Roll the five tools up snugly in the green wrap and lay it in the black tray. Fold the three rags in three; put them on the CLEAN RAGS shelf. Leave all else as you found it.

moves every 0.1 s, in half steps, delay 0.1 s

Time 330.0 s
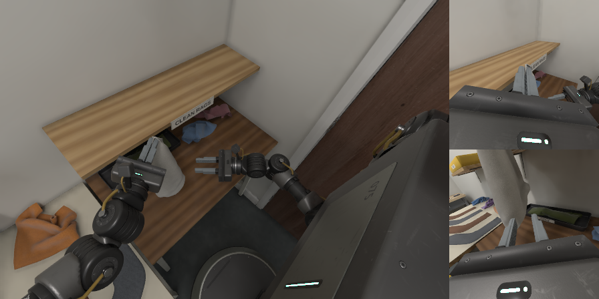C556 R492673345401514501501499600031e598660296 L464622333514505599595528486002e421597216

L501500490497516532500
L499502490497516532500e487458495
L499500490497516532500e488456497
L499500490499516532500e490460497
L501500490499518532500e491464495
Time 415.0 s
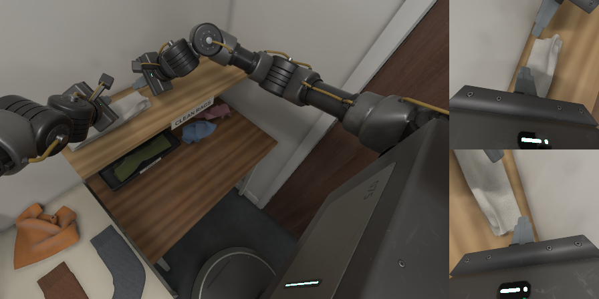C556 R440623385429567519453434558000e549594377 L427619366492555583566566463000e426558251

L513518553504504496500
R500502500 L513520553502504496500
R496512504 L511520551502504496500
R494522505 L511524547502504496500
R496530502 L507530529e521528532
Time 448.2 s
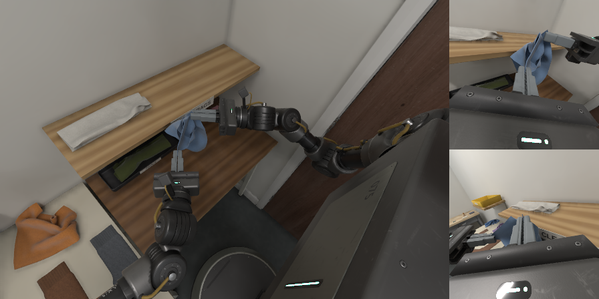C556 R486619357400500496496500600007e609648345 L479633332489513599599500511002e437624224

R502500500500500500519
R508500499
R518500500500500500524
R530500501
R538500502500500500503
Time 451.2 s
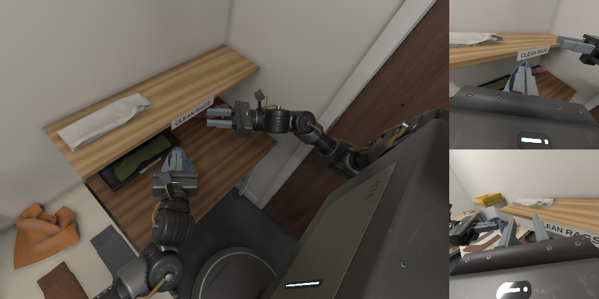C556 R499622358400501496496500600033e623647343 L478632332491514598599509508002e435621223

R512540499500502496500 L488486497487512531500
R510542499 L488486497487512531500
R510540499502502496500 L485486495487512531500
R508542497 L485486495489512531500e468438503
R506540495500500496500 L486486497489512531500
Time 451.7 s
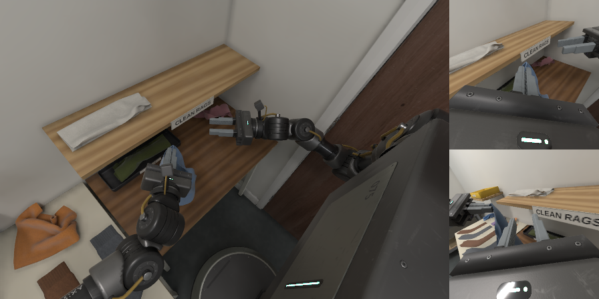C556 R501632358400504497497500600033e627647338 L475629331495522597593535497002e427609223

R506540495500500496500 L488490497489512531500
R504540496500502496500 L488488497489512531500
R501542494500502496500 L490488497489512531500
R499542490 L488488497489512531500
R497540490502500496500 L488490497489514531500
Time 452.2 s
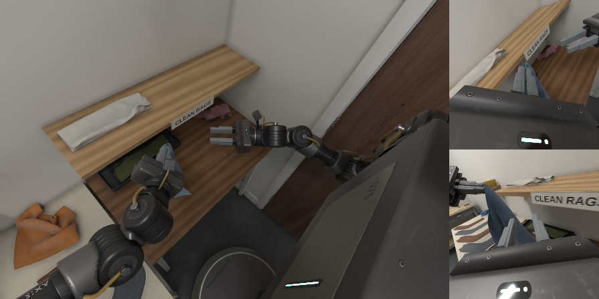C556 R502644356400508498498500600033e628649333 L471626330498531595578561482002e420592224

R497540490502502496500 L490492497489514529500
R495540490500502496500 L490492499489514529500e489436513
R495540488500502496500 L490490499489514531500e491434515
R495540488500500496500 L490492497489516531500
R495540490500500496503 L492492497489516529500
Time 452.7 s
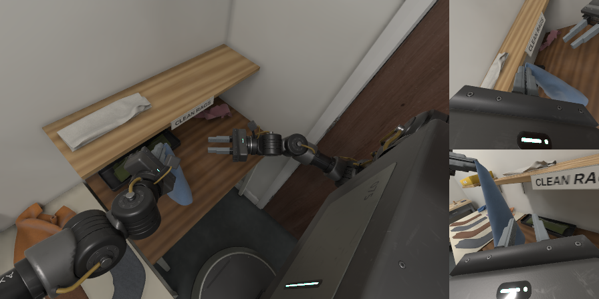C556 R501654354401511499499500600033e627651328 L468623330500538592556577468002e417577226

R495540490500502496500 L490494497491516529500
R495538490500502496500 L492494499491516529500
R495538488500502496500 L492494499491516529500
R495540488 L492494499491516531500
R495540488502500496500 L492494499491516531500
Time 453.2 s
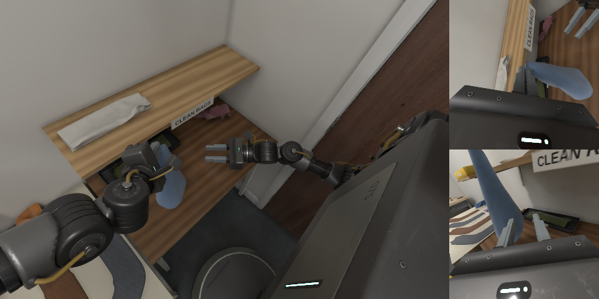C556 R500664351401514500500500600036e625653324 L466622329502546589529585456002e417566228

R495538490 L492494497491514529500e506448517
R495534492500502496500 L492494499491514527500e505454514
R495530492 L494496499492512523500e505466512
R497522494 L496496498494508517500
R497514494500500498500 L496498498497506510500
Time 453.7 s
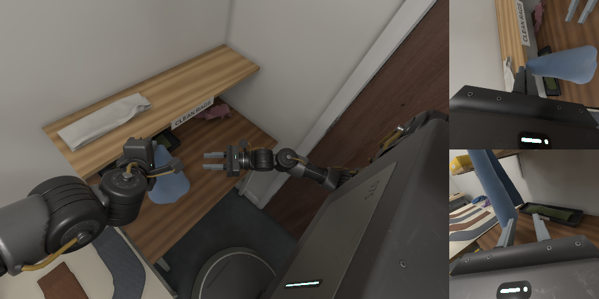C556 R498673349401516501501500600036e623654321 L464621329501552585504585448002e418556230

R500508498 L498500500499504506500
L498500500
hold
R500500500
hold
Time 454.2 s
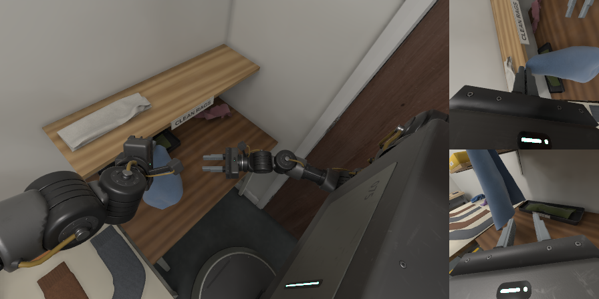C556 R498674348401517501501500600036e623654321 L464621329501553585499585447002e418556231

hold
hold
hold
hold
hold
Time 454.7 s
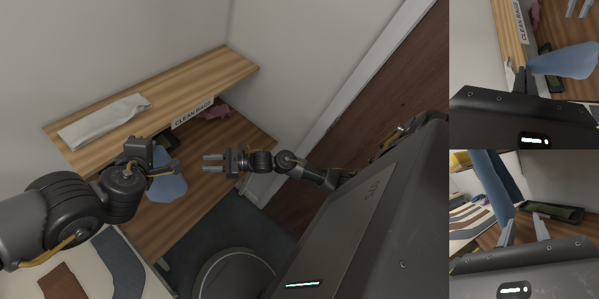C556 R498674348401517501501500600036e623654321 L464621329501553585499585447002e418556231

hold
hold
hold
hold
hold
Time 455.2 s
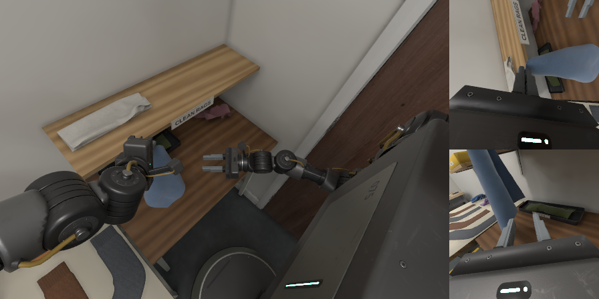C556 R498674348401517501501500600036e623654321 L464621329501553585499585447002e418556230

hold
hold
hold
hold
hold
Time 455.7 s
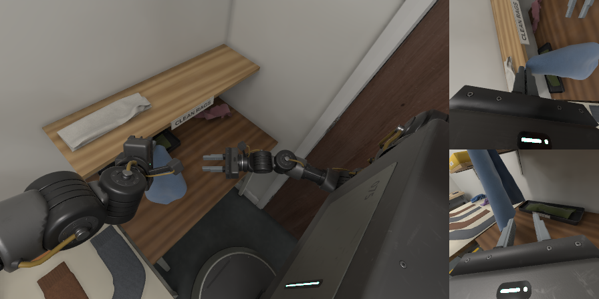C556 R498674348401517501501500600036e623654321 L464621329501553585499585447002e418556230

hold
hold
hold
hold
hold
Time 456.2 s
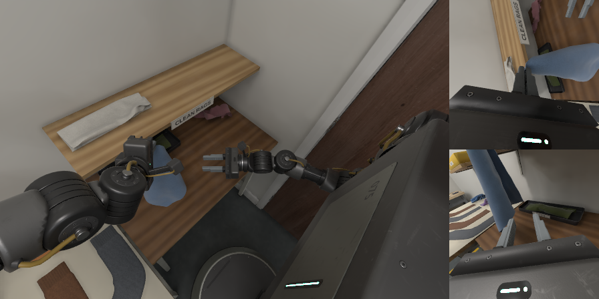C556 R498674348401517501501500600036e623654321 L464621329501553585499585447002e418556230

hold
hold
hold
hold
hold
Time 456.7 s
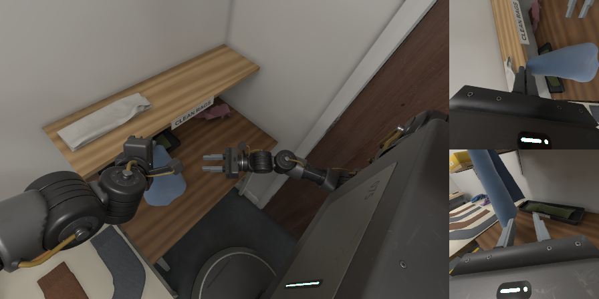C556 R498674348401517501501500600036e623654321 L464621329501553585499585447002e418556231

hold
hold
hold
hold
hold
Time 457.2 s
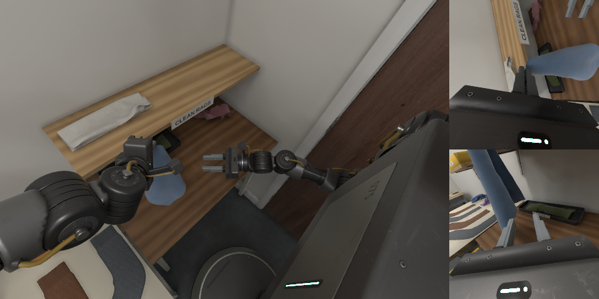C556 R498674348401517501501500600036e623654321 L464621329501553585499585447002e418556230

hold
hold
hold
hold
hold
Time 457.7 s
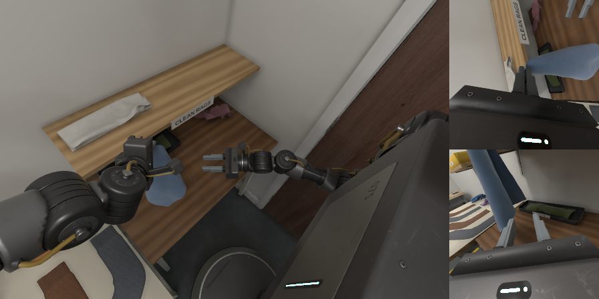C556 R498674348401517501501500600036e623654321 L464621329501553585499585447002e418556230

hold
hold
hold
hold
hold
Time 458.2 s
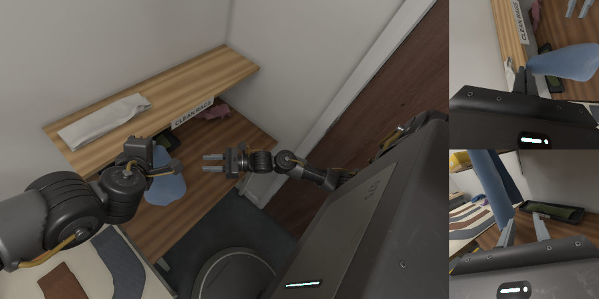C556 R498674348401517501501500600036e623654321 L464621329501553585499585447002e418556230

hold
hold
hold
hold
hold
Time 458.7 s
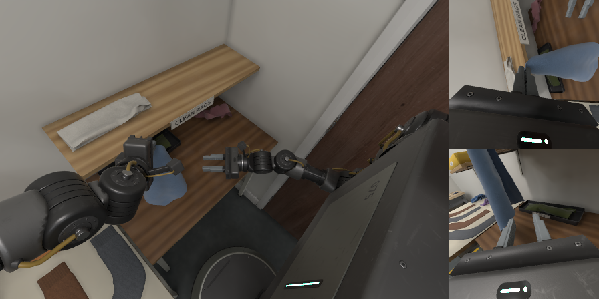C556 R498674348401517501501500600036e623654321 L464621329501553585499585447002e418556230

hold
hold
hold
hold
hold
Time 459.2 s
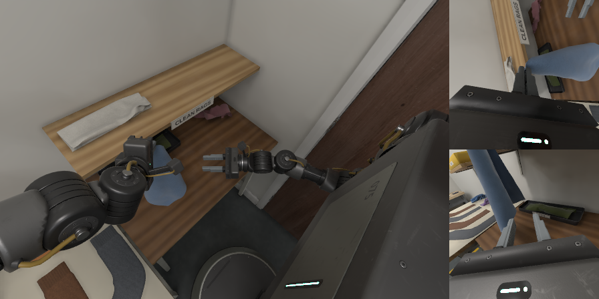C556 R498674348401517501501500600036e623654321 L464621329501553585499585447002e418556230

hold
hold
hold
hold
hold
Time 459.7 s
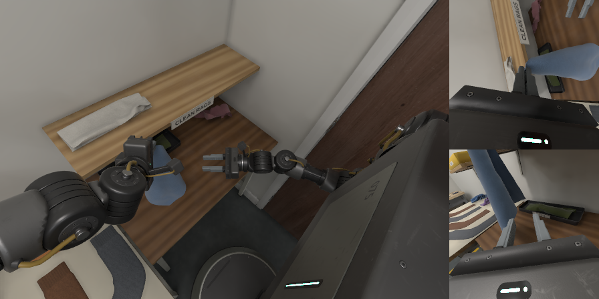C556 R498674348401517501501500600036e623654321 L464621329501553585499585447002e418556230

hold
L500500500500504500500
L502498500500510502500
L502498500500516502500
L500500498500520502500
L500500498502522502500
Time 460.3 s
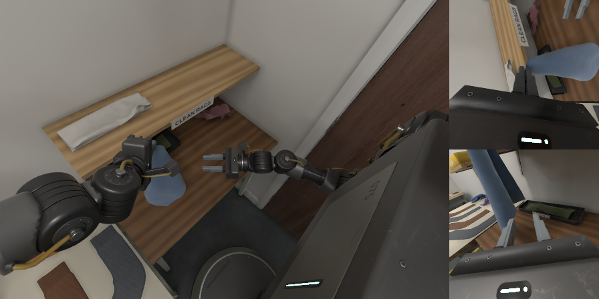C556 R498674348401517501501500600036e623654321 L464620329507553585495585447002e418556229

L500498498502524504500
L502500500502524504500
L502500500500524504500
L502500500500522502500e499494492
L502498498500524502500
